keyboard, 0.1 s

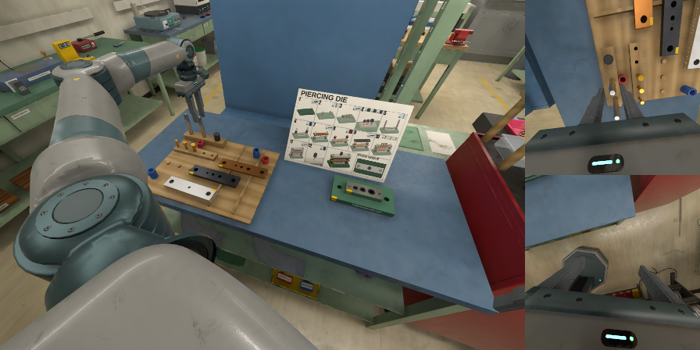R 468 409 17, 0 100 0, 74 0 -67, 128. L -277 490 772, 0 100 0, -34 0 -94, 37. Base. Head 42 48. Camera 643, 0 75 66, 100 0 0

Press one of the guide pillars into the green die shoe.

L> f7
